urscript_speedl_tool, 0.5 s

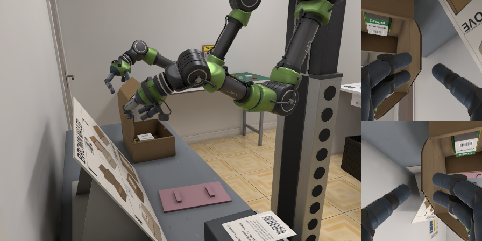R -267 249 1153, -1 66 -75, 99 9 7, 24, tips 0 -21 146, 12 20 146, -12 19 146. L -139 248 808, -50 66 56, -80 -9 -60, 23, tips 0 21 146, 12 -20 146, -12 -20 146. Base. Camera 1376, -1 32 95, 100 4 0

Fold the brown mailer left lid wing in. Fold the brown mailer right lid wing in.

speedl(in_tool([0.000, 0.002, 0.041, 0.01, 0.00, 0.01]), a=5) # right
rq_move(209) # right
set_thumb([0.000, 0.004, 0.000]) # right
set_index([0.000, -0.002, 0.000]) # right
set_middle([0.000, 0.000, 0.000]) # right
speedl(in_tool([-0.004, -0.002, 0.042, 0.00, 0.00, 0.00]), a=5) # left
rq_move(211) # left
set_thumb([0.000, -0.005, 0.000]) # left
set_index([0.000, 0.005, 0.000]) # left
set_middle([0.000, 0.003, 0.000]) # left
set_base([0.000, 0.000, 0.000])
